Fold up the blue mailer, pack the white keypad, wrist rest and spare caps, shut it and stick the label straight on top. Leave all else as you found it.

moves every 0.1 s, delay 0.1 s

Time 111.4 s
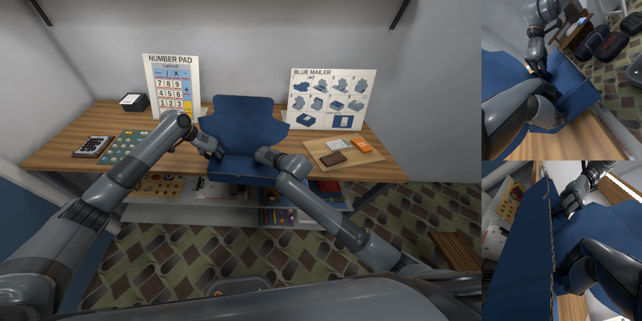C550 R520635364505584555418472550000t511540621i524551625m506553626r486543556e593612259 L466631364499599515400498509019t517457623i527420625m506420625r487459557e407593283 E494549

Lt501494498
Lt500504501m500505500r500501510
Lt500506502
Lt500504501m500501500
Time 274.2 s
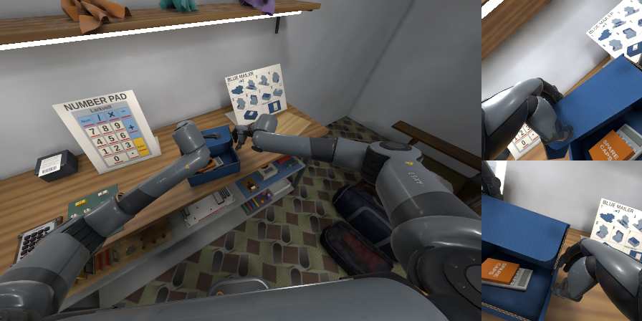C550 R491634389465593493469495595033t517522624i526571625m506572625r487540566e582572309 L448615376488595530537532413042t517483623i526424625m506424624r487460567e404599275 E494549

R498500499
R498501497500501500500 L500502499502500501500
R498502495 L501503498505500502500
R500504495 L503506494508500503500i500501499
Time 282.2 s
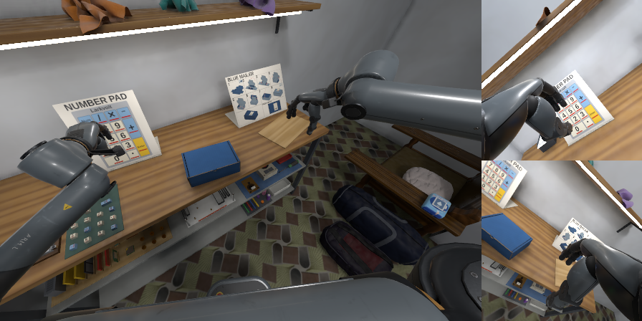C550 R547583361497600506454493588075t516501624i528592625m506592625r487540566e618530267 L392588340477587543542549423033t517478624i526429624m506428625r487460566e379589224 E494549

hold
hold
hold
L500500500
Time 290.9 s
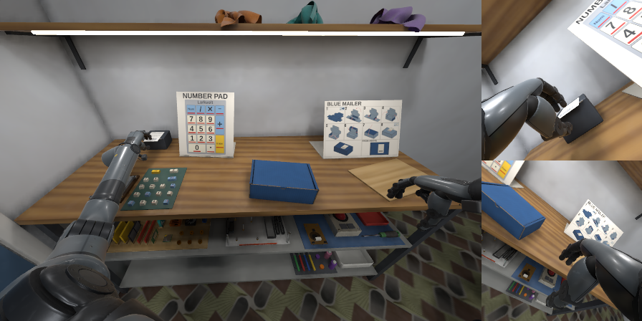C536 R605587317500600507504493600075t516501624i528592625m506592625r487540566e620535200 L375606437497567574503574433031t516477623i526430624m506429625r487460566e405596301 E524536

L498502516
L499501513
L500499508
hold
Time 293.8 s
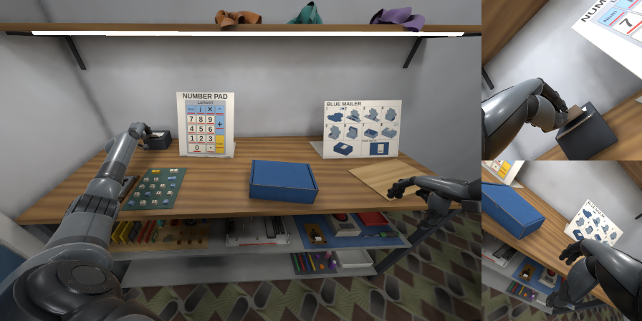C536 R605587317500600507504493600075t516501624i528592625m506592625r487540566e620535200 L375596446497567575503575433000t516457622i524446624m506446623r487460559e408585311 E524536

L499481509499499500500t503482492i499513494m500509495r500499498
L500479506
L500477502500500500500
L500477497r500499499
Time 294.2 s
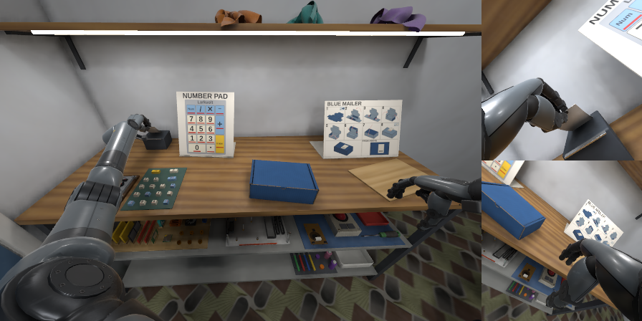C536 R605587317500600507504493600075t516501624i528592625m506592625r487540566e620535199 L375588449496567574503574433000t516457622i524446624m506446623r487459557e410578315 E524536

L500476493
L500475487
L500474479
L506479471
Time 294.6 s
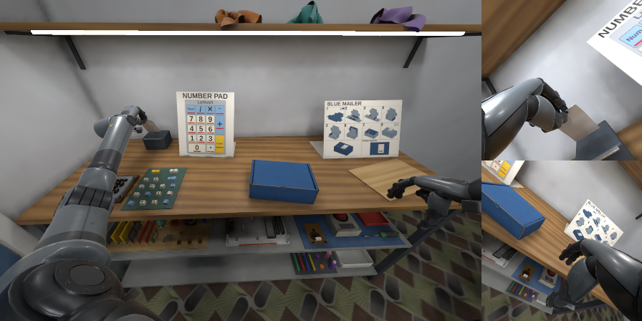C536 R605587317500600507504493600075t516501624i528592625m506592625r487540566e620535199 L375577445497567574503574433000t516457622i524446624m506446623r486458557e406579312 E524536

L514488466500502500500
L524496466500503500500
L534500470500503499500e500532476
L541501474500503499500e507531481
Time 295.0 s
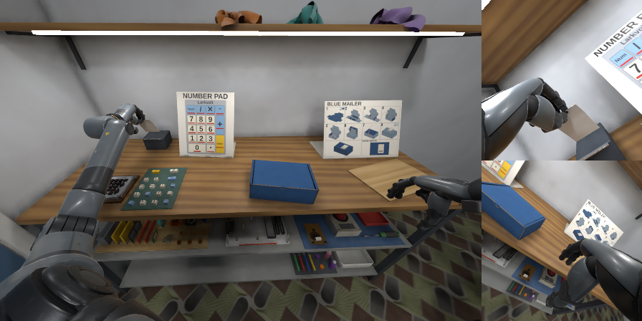C536 R605587317500600507504493600075t516501624i528592625m506592625r487540566e620535200 L383572431498567574501574433000t516457622i524446624m506446623r486458557e400590300 E524536

L544502477500503500500e510527485
L545501479500503500500
L546501480
L547502482500502500500
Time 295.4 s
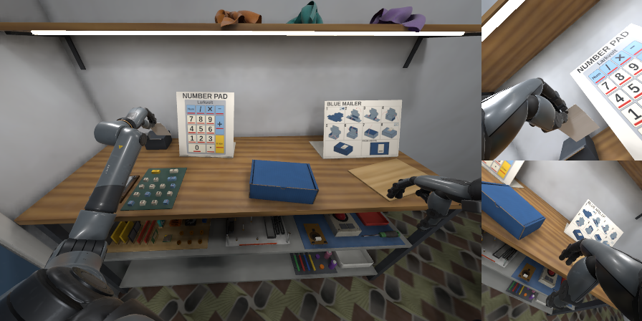C536 R605587317500600507504493600075t516501624i528592625m506592625r487540566e620535200 L401572420501567574499574433000t516457622i524446624m506446623r486458557e404602293 E524536

L547502483500502500500
L548502484499502500500
L548501484500502500500
L547500484500502500500
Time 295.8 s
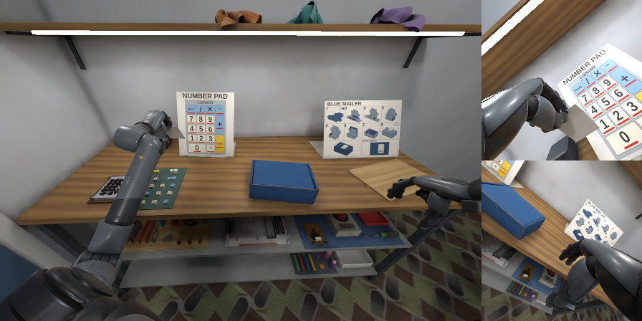C536 R605587317500600507504493600075t516501624i528592625m506592625r487540566e620535200 L422573413502567574498574433000t516457622i524446624m506446623r486458557e411611290 E524536

L547501484
L547501484500502500500
L547501485500502500500
L546500485
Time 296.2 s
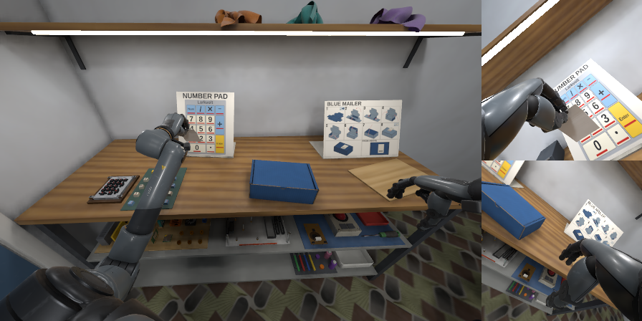C536 R605587317500600507504493600075t516501624i528592625m506592625r487540566e620535200 L442573405504567574496574433000t516457622i524446624m506446623r486458557e420617289 E524536

L546501485499502500500
L547501485
L547500485
L547501486500501500500
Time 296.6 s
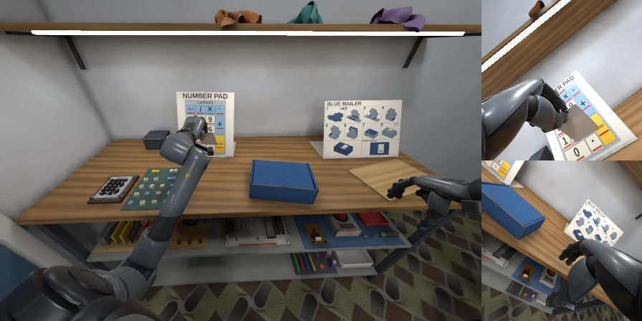C536 R605587317500600507504493600075t516501624i528592625m506592625r487540566e620535200 L463573399505567574495574433000t516457622i524446624m506446623r486458557e430620289 E524536

L548501486t504483493i499514494m500510495
L547501486500502500500e521503502
L547501486e520501503
L547502486
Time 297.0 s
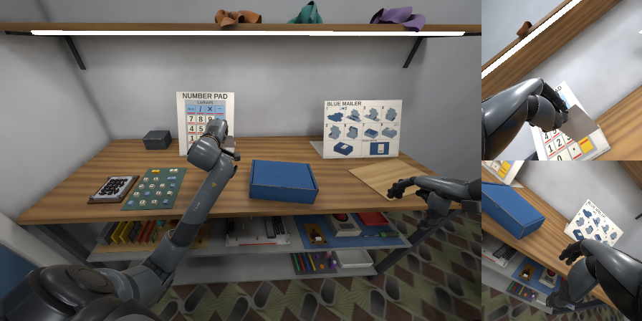C536 R605587317500600507504493600075t516501624i528592625m506592625r487540566e620535200 L484574393506567574494574433000t517458622i524447624m506446623r486458557e441622290 E524536

L547501486500501499500
L547501486500502500500e522498504
L547500487500502500500e511494512
L547500487e512492513
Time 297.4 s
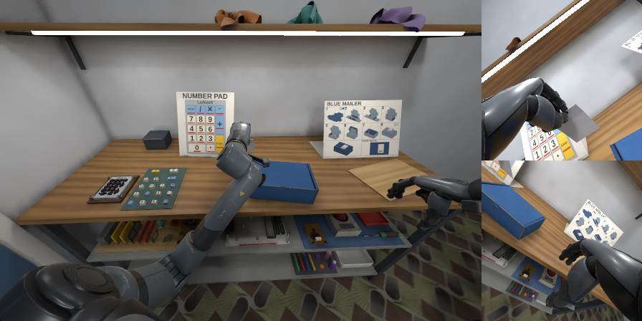C536 R605587317500600507504493600075t516501624i528592625m506592625r487540566e620535200 L505574386508567574493574433000t517458622i524447624m506446623r486458557e451623291 E524536

L547502487e514491514
L547502486500501500500e515490515
L547501486500502500500e514487518
L544500487e515486517
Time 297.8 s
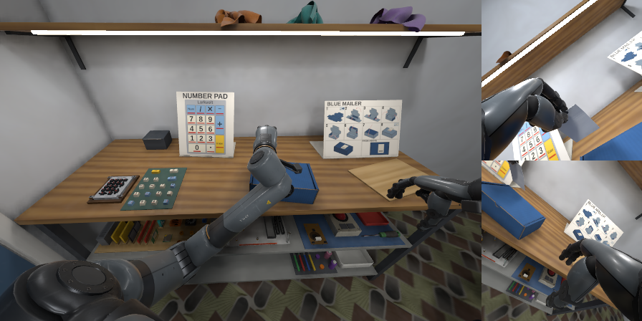C536 R605587317500600507504493600075t516501624i528592625m506592625r487540566e620535200 L525575380508567574492574434000t517458622i524447624m506446623r486458557e457619297 E524536

L538501489e516487513
L526501493e511490510
L512500497
hold
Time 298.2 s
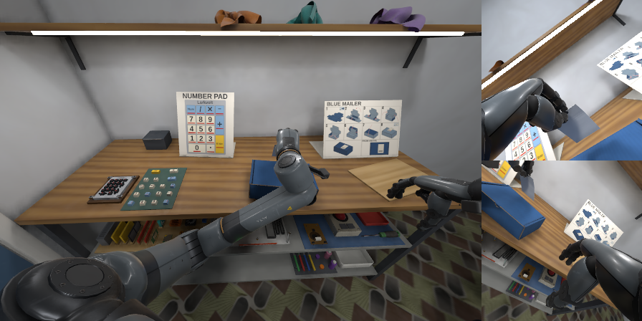C536 R605587317500600507504493600075t516501624i528592625m506592625r487540566e619535200 L540575377509567574492574434000t517458622i524447624m506446623r486458557e463613303 E524536

hold
hold
hold
L499505496
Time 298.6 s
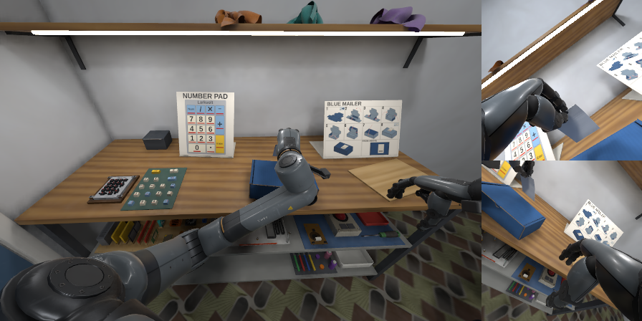C536 R605587317500600507504493600075t516501624i528592625m506592625r487540566e620535200 L540575377509567574492574434000t517458622i524447624m506446623r486458557e463613304 E524536

L499510494
L499515496497500500500
L499516497495500501500
L499515494493500501500e497500501
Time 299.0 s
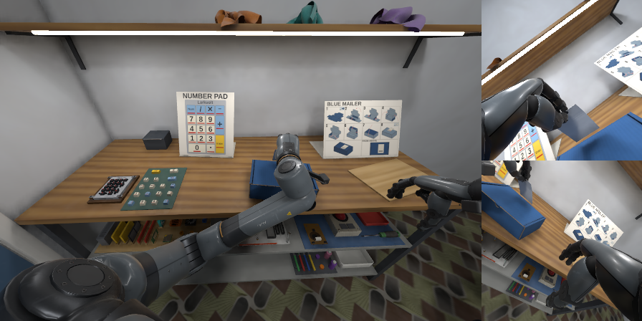C536 R605587317500600507504493600075t516501624i528592625m506592625r487540566e620535200 L539580375509569572492572431000t517458622i524447624m506446623r486458557e462615302 E524536

L499512489491500501500e495497506
L498510487491500501500e498499502
L498511487492500501500
L498513488492500501500
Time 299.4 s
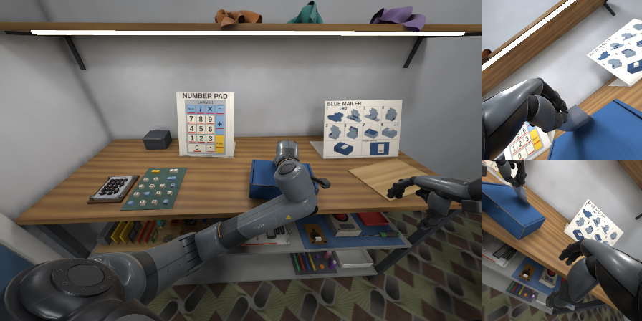C536 R605587317500600507504493600075t516501624i528592625m506592625r487540566e620535200 L539586370508577563490563423000t517458622i524447624m506446623r486458557e461615302 E524536

L499514490492500501500i499515493m500509495
L499515492493500501500e498501498
L499517493494500501500e495501500
L499516495494500501500e496501500
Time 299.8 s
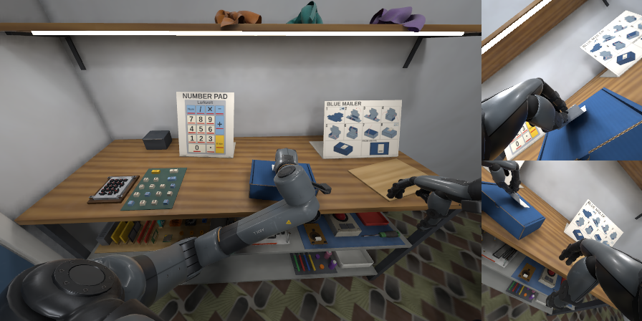C536 R605587317500600507504493600075t516501624i528592625m506592625r487540566e620535200 L538593365507584554490555417000t517458622i524447624m506446623r486458557e461616300 E524536

L499512496495500501500e497500501
L500506498e497499502
hold
hold
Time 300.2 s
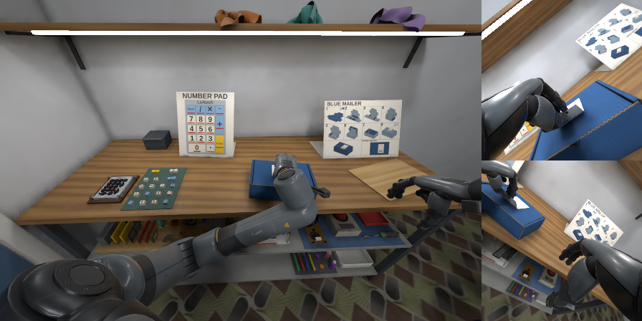C536 R605587317500600507504493600075t516501624i528592625m506592625r487540566e620535200 L538597364506587550489550414000t517458622i524447624m506446623r486458557e459616300 E524536

hold
L500501501493500501500t502491497i499508497m500505498
L500502503486500501500t501500500i500501500m500501500
L500503504482500502500t500501500i500499500m500499500e513488513
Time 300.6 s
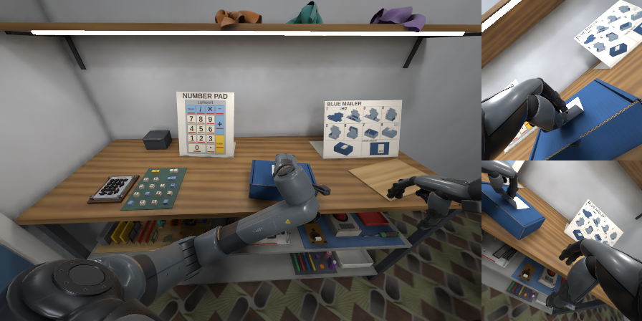C536 R605587317500600507504493600075t516501624i528592625m506592625r487540566e620535200 L538597364506590543489544411000t517458622i524446624m506446623r486458557e460616300 E524536

L500503504480500503500t500501500i500498500m500498500e509480523
L500504506478499503500t500502500i500498500m500497500e510479522
L500505508478499503500t500503500i500497500m500497500e514482515
L501507508478500503500t500511501i501489500m500491500r500501504e511482514
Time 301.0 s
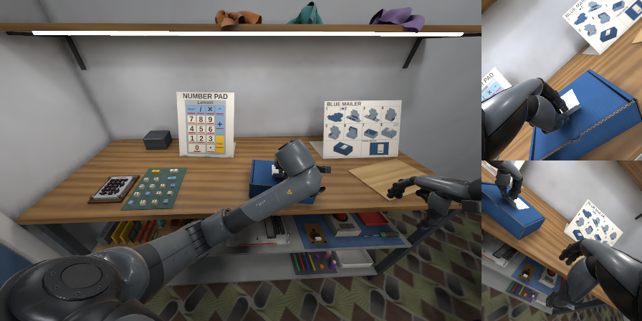C536 R605587317500600507504493600075t516501624i528592625m506592625r487540566e620535200 L538598365502599515488515402000t517460622i524444625m506443624r486458557e466609308 E524536

L501507508479500502500t500520501i501485500m500486501r500501505e509481514
L500504507482500502500t500527500i502482500m500482501r500501505e507482513
L500502503485500502500t500530498i502482500m500482500r500501505e504484512
L500502499491500501500t500527497i501486500m500487500r500501505
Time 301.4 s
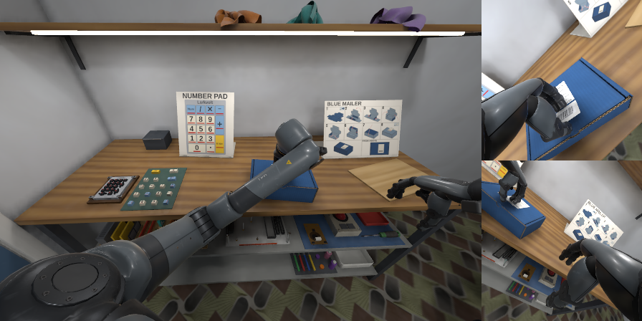C536 R605587317500600507504493600075t516501624i528592625m506592625r487540566e620535199 L538601366498599485488485402037t517481623i526428624m506426625r487459562e470601313 E524536

L500503497t500521497i501487500m500492500
L499504497500500500500t500515498i501487500m500494501
L499504497502500500500t500497502i501489501m500495501
L499504498502500500500t499490503i501491500
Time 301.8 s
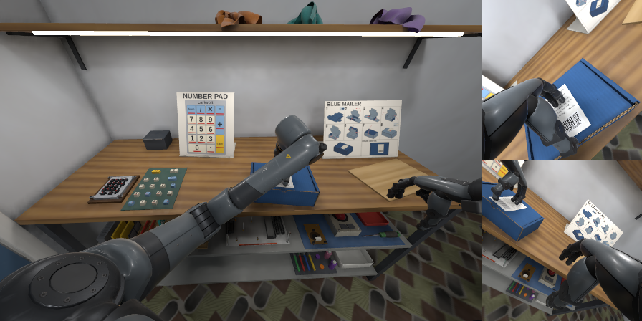C536 R605587317500600507504493600075t516501624i528592625m506592625r487540566e620535200 L538601365498598481488481403071t517505621i527417624m506416624r487460566e471599315 E524536

L499505498502500500500t499488502i501493500
L500505497503500500500t500492501
L500504497502500500500
L499504497502500500500t500498500i500497500m500501500
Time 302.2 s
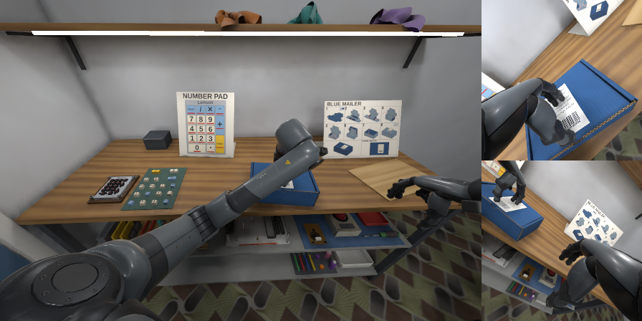C536 R605587317500600507504493600075t516501624i528592625m506592625r487540566e620535200 L538601364498599486487486402062t517492623i527412624m506413625r487460566e469601314 E524536

L499504497i500500501
L499504497500500500500i500501501m500502501
Li500504500m500502500
L500504500i499506500
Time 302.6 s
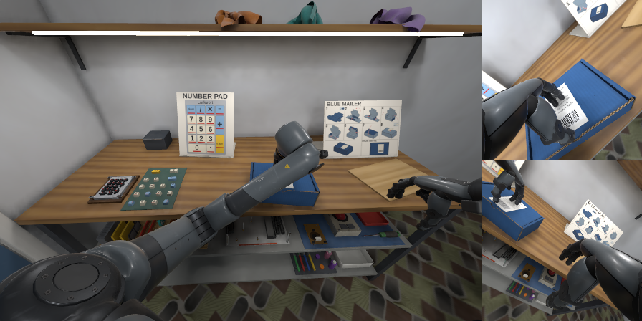C536 R605587317500600507504493600075t516501624i528592625m506592625r487540566e620535200 L538601363499599488487488402062t517490623i528409625m506415625r487460566e468602314 E524536

Li499507500
L500503499i499507500m500501500
L499500498501499500500i499508500
L499498496503497500500i499507500
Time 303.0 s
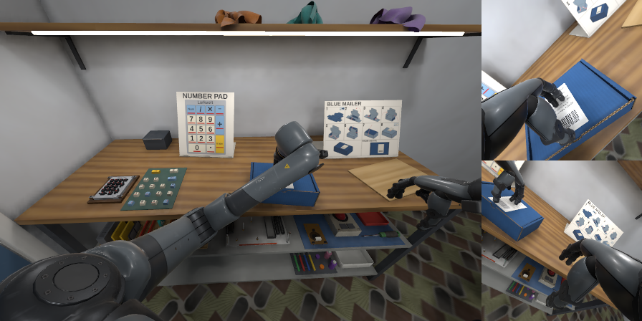C536 R605587317500600507504493600075t516501624i528592625m506592625r487540566e620535200 L538601363499599488488488401058t517490623i527414624m506416625r487460566e468602313 E524536

L499497491505497500500i500503500
L499499485506499500500i500499500
L498500482505499499500i500498500
L498501481504500499500
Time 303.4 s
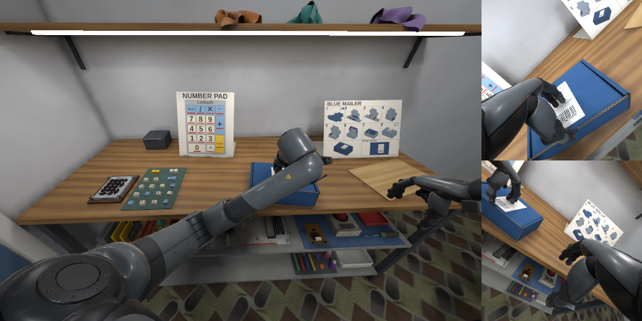C536 R605587317500600507504493600075t516501624i528592625m506592625r487540566e620535200 L537601358500600496491496401056t517490623i527418624m506416625r487460566e467604312 E524536

L498502480504500500500i500499500e492505497
L498503481503500500500e483496508
L499505486502500500500e484494509
L499506492e492499503
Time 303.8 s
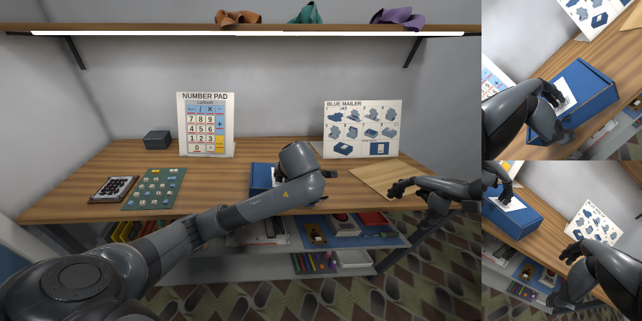C536 R605587317500600507504493600075t516501624i528592625m506592625r487540566e620535200 L537602350500600502491502400057t517490623i527417624m506417625r487460566e462606312 E524536

hold
L500501500
L501497506
L501493514499500500500
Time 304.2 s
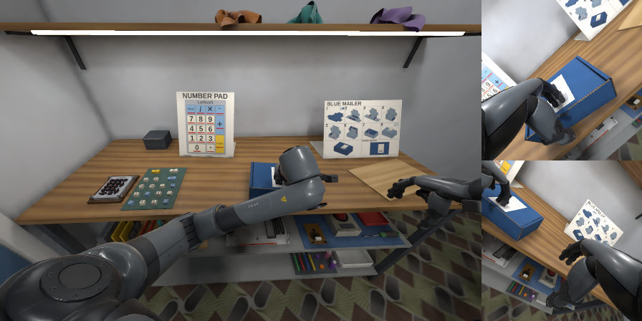C536 R605587317500600507504493600075t516501624i528592625m506592625r487540566e620535200 L536603349500600502491502400057t517490623i527417624m506417624r487460566e460606312 E524536

L502493527
L503497537499500500500
L503500536
L503502531
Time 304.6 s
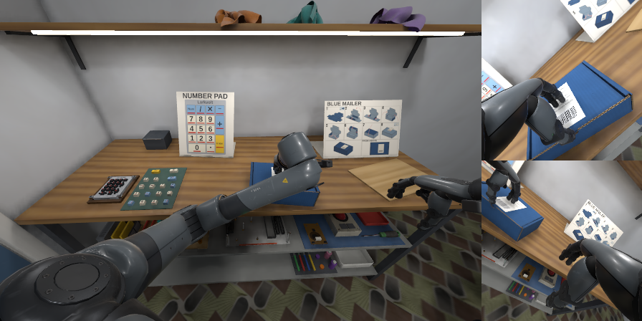C536 R605587317500600507504493600075t516501624i528592625m506592625r487540566e620535200 L538601362500600500491500400057t517490623i527417624m506417625r487460566e461602315 E524536

L502504518500500500500
L500505507
L500502501
L499499500
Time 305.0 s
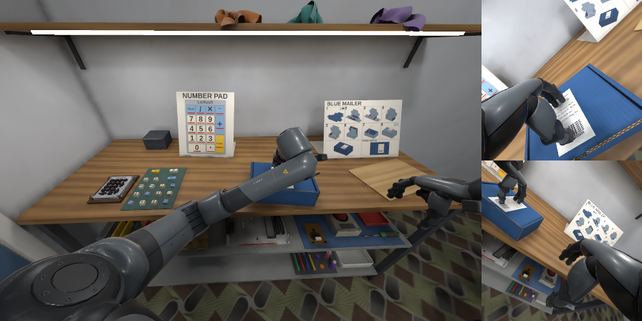C536 R605587317500600507504493600075t516501624i528592625m506592625r487540566e620535200 L538602368500600500491500400057t517490623i527417624m506417624r487460566e462599317 E524536

L499494499
L500490499
L500493499
hold
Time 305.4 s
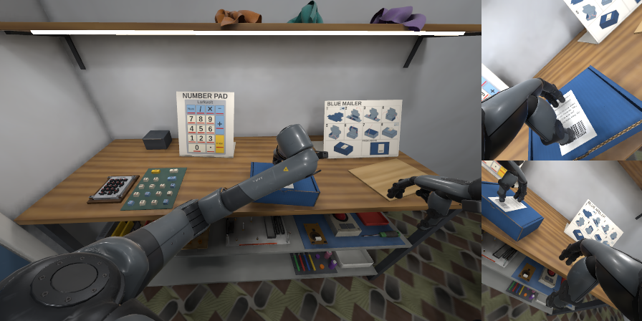C536 R605587317500600507504493600075t516501624i528592625m506592625r487540566e620535199 L538600368500600500491500400057t517490623i527417624m506417625r487460566e463598317 E524536

hold
L500500500
L500498500t500502500i500497500m500497500
L500487499t500508500i501492500m500492500
L499474499501500499500t500513500i501487500m500487500
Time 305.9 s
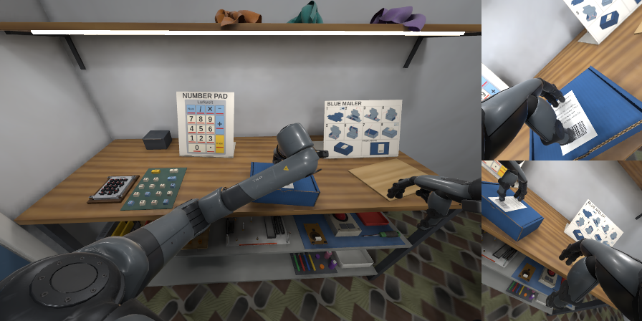C536 R605587317500600507504493600075t516501624i528592625m506592625r487540566e620535200 L538599368500600500491500400059t517491623i527415624m506415625r487460566e463598318 E524536

L492465500507502498500m500490500e494489508
L482462500514504498500
L465467502517505498500i500499500
L451474504518505497500
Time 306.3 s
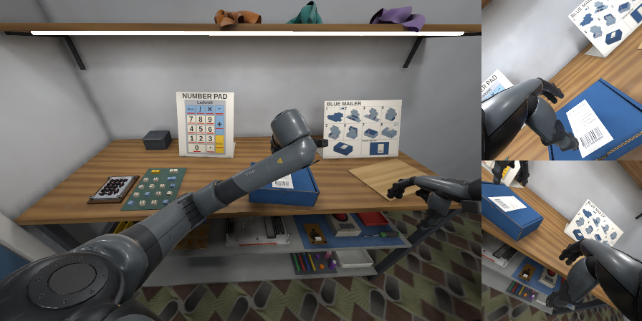C536 R605587317500600507504493600075t516501624i528592625m506592625r487540566e619535200 L533584369503599514487514402083t517503623i528404625m506404625r487460566e460595321 E524536

L445479505516504497500
L443482505514503498500
L443484506512503498500e445508482
L443486506511503499500
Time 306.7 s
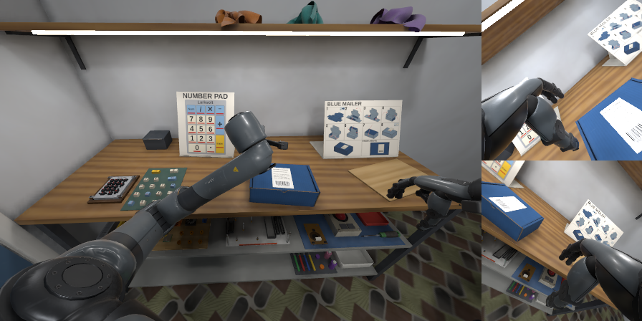C536 R605587317500600507504493600075t516501624i528592625m506592625r487540566e620535199 L509575372509593537482537409083t517504623i528404625m506403625r487460566e438599317 E524536

L449489505510502499500
L459492504508501499500
L477495502
L493499501501500500500
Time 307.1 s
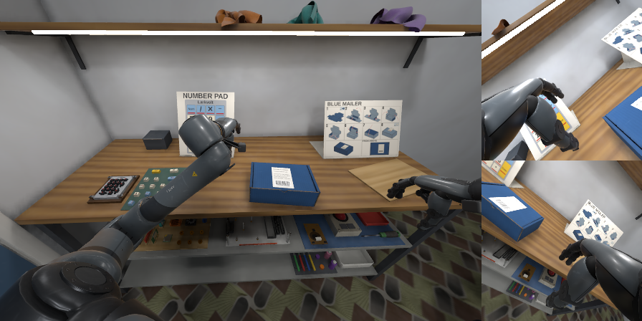C536 R605587317500600507504493600075t516501624i528592625m506592625r487540566e620535200 L489570374512587548480550415083t517504623i528404625m506403625r487460566e420602307 E524536

hold
hold
hold
hold
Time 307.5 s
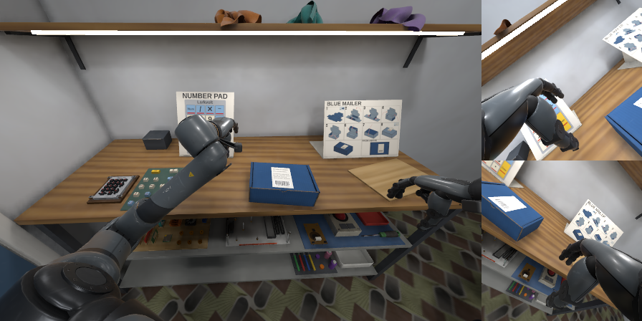C536 R605587317500600507504493600075t516501624i528592625m506592625r487540566e620535200 L488570374512587548480550416083t517504623i528404625m506403625r487460566e418603305 E524536

hold
hold
hold
hold
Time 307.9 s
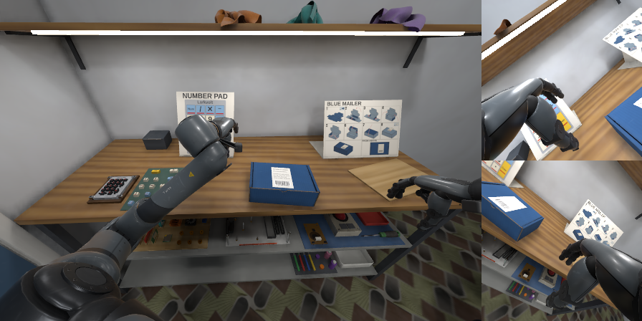C536 R605587317500600507504493600075t516501624i528592625m506592625r487540566e620535200 L489570374512587548480550416083t517504623i528404625m506403625r487460566e418603305 E524536

hold
hold
hold
hold
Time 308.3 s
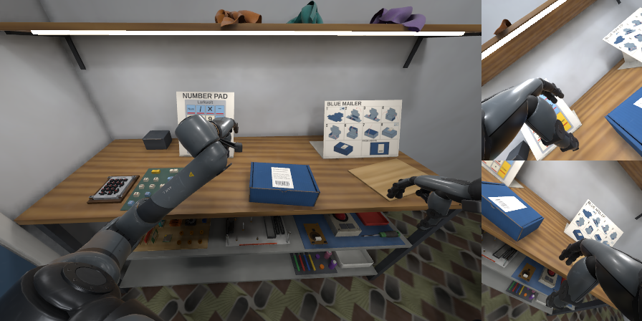C536 R605587317500600507504493600075t516501624i528592625m506592625r487540566e620535200 L489570374512587548480550416083t517504623i528404625m506403625r487460566e418603305 E524536

done
